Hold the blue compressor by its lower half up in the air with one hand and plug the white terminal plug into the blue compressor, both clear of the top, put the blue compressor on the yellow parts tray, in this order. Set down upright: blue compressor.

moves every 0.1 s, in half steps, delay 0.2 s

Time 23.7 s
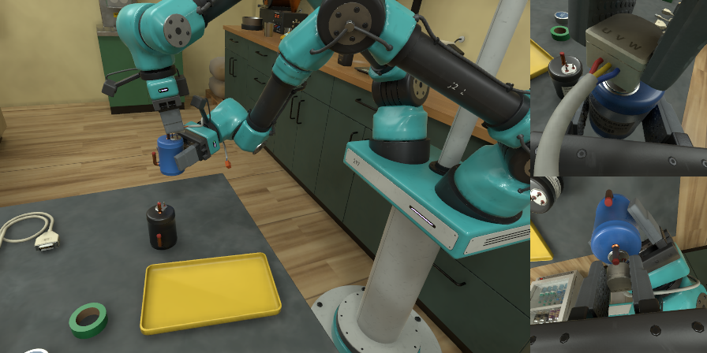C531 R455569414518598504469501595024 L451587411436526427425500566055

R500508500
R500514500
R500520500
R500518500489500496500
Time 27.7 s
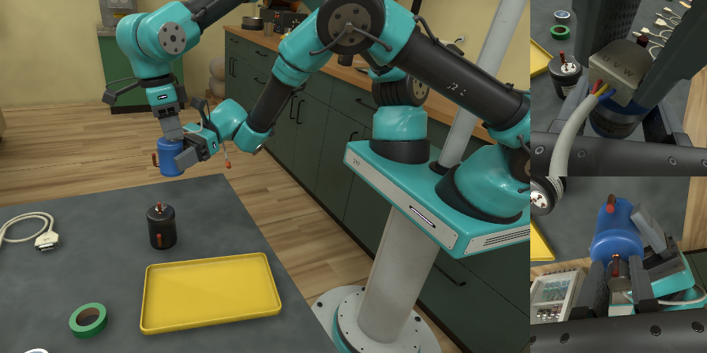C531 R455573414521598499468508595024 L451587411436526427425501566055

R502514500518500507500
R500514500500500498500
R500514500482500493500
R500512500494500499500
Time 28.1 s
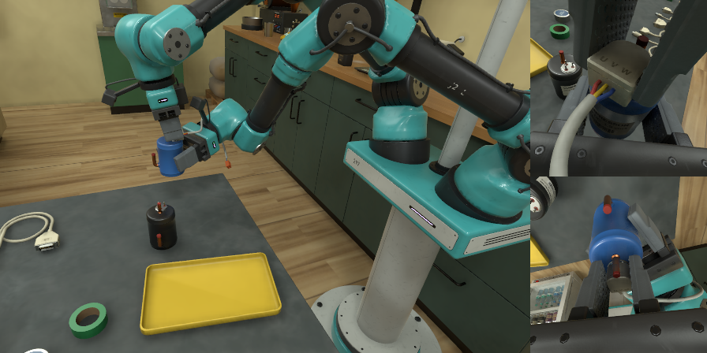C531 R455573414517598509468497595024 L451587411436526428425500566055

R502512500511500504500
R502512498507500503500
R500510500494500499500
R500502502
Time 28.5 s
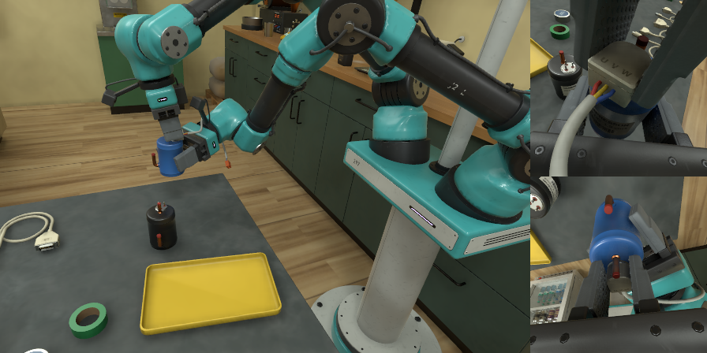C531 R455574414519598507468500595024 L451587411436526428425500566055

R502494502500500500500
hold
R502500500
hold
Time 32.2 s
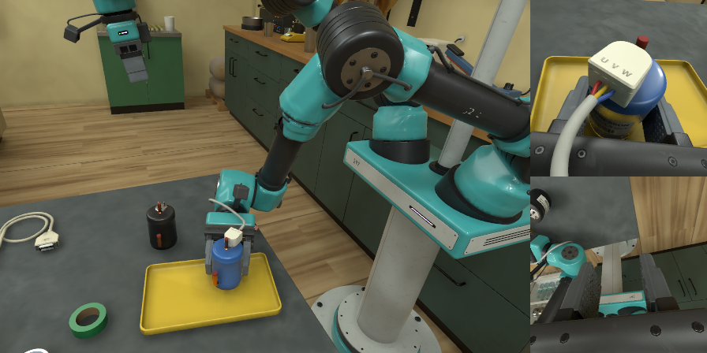C531 R434547431519598505468501595044 L489612354501526403400500499055

hold
hold
hold
L501496506500500500504
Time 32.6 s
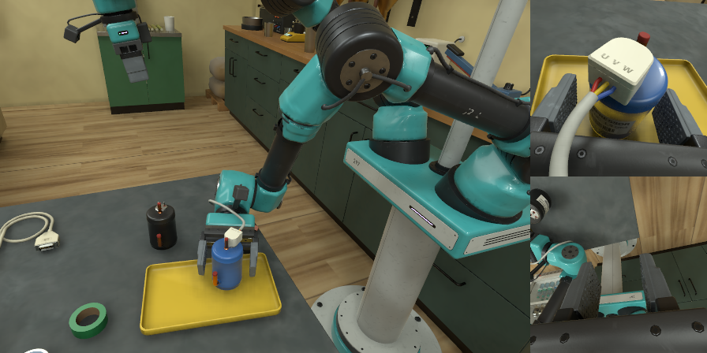C531 R434547431519598505468501595044 L489612354501526403400500499084

L503492516
L506486527500500500507
L510484539
L516484546
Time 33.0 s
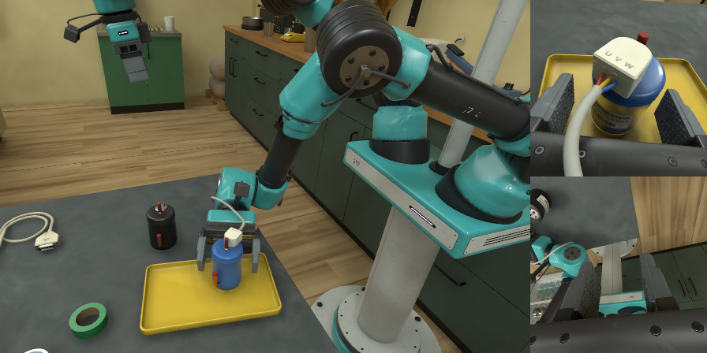C531 R434547431519598505468501595044 L489611356500526403400500499091

L522486546
L533490542
L546492535
L557494529
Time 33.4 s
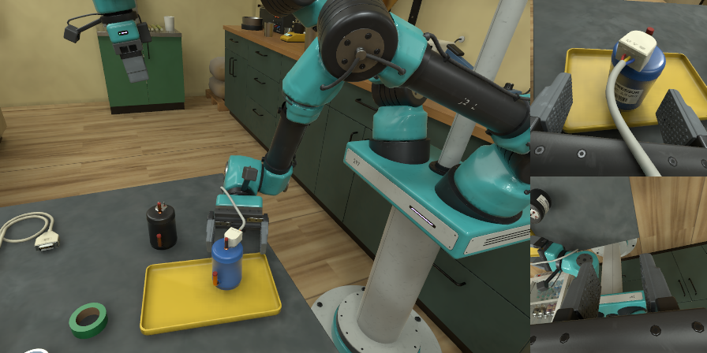C531 R434547431519598505468501595044 L493608366500526403400500500091

L562494522
L567494517
L569494516
L569492516
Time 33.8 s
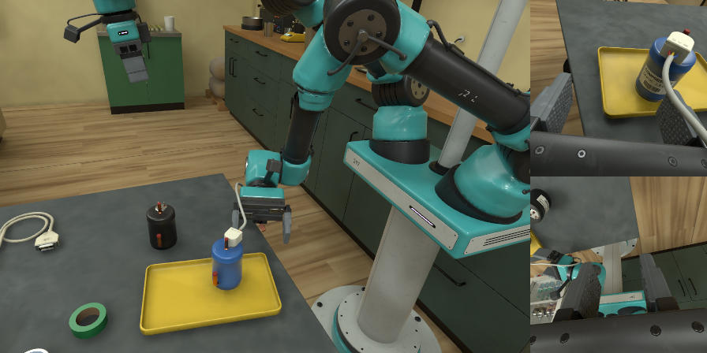C531 R434547431519598505468501595044 L506606371500526403400500500091

L567488517
L567482517
L567478519
L556476515
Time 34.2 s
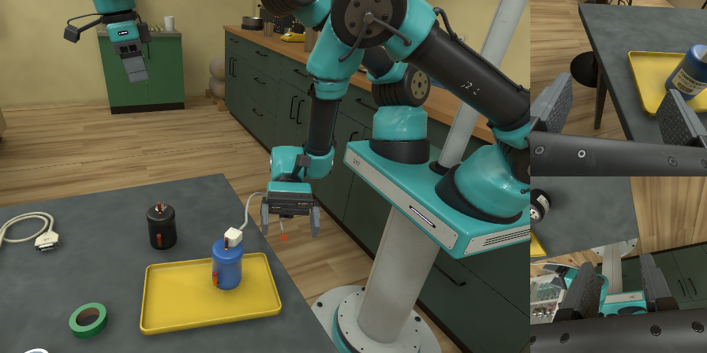C531 R434548431519598505468501595044 L521604375500526403400500500091

L539482510
L524488505
hold
hold
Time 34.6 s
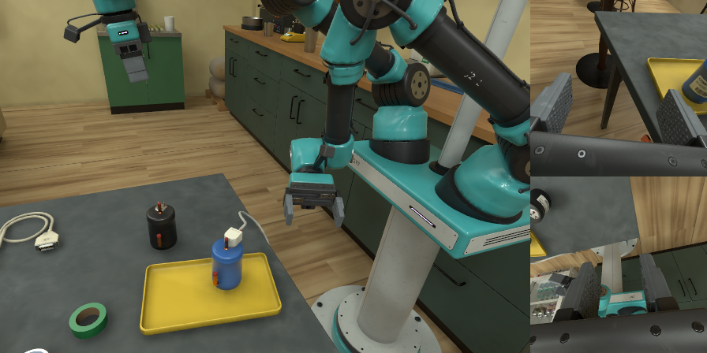C531 R434547431519598505468501595044 L532600378500526403400500500091

hold
hold
hold
hold
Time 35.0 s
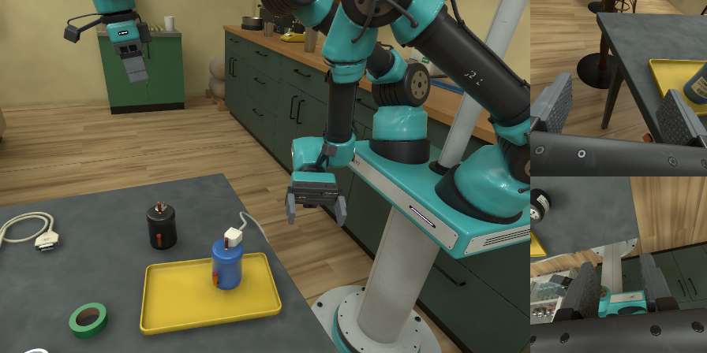C531 R434547431519598505468501595044 L532600378501526403400500499091

hold
hold
hold
hold
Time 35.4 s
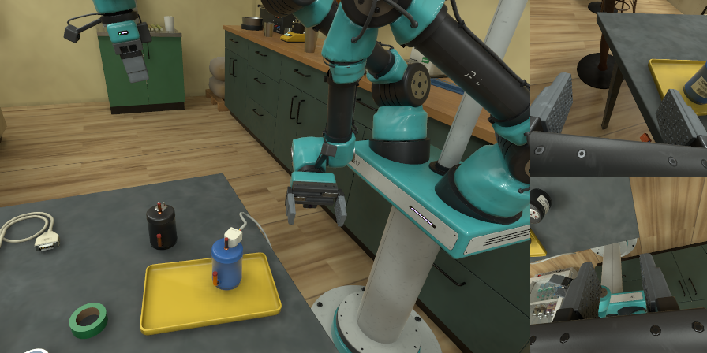C531 R434547431519598505468501595044 L532600378501526403400500499091

hold
hold
hold
hold
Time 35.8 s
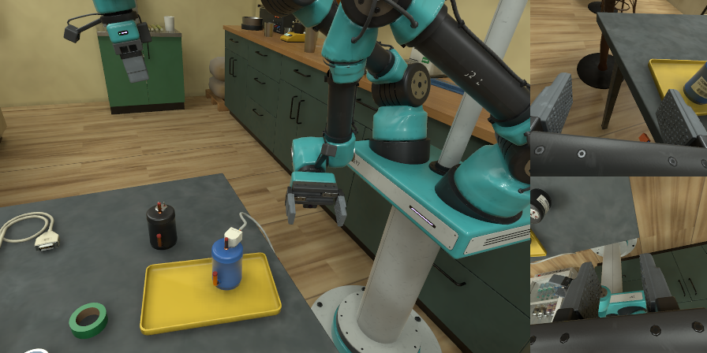C531 R434547431519598505468501595044 L532600378501526403400500499091

hold
hold
hold
hold
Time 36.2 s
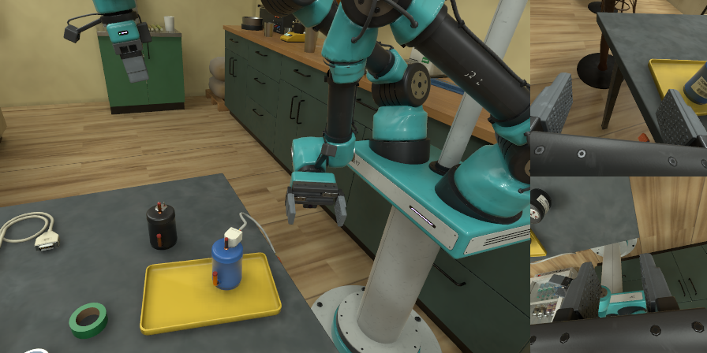C531 R434547431519598505468501595044 L532600378501526403400500499091

hold
hold
hold
hold
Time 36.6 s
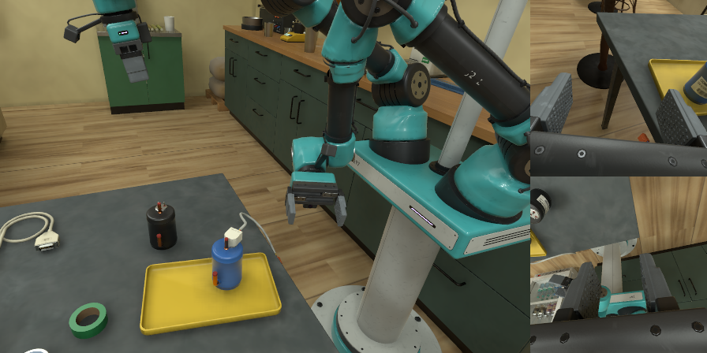C531 R434547431519598505468501595044 L532600378501526403400500499091

hold
hold
hold
hold
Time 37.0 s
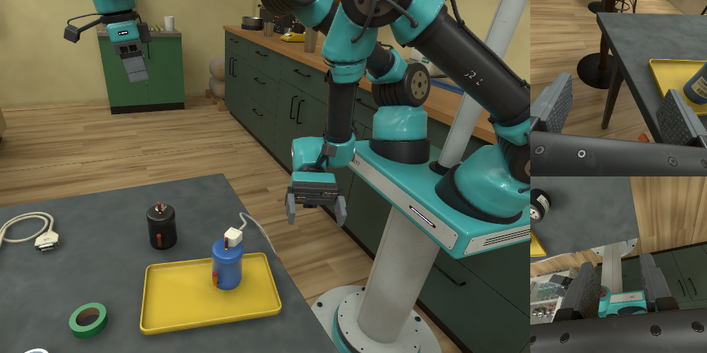C531 R434547431519598505468501595044 L532600378501526403400500499091

done
